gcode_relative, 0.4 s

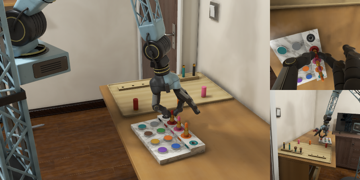R 439 -405 78, 16 -9 -98, 82 -53 19, 4, tips 0 -11 172, 30 98 176, 0 16 175, -30 98 176. Camera -374 -1220 690, 56 72 -41, 78 -63 -4

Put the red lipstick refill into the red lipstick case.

G91 G1 X2.7 Y-2.3 Z13.0 A2.1 B3.4 C0.0 S3.7
M100 (thumb) 0.0 -28.9 15.8
M100 (middle) 0.0 47.2 30.3
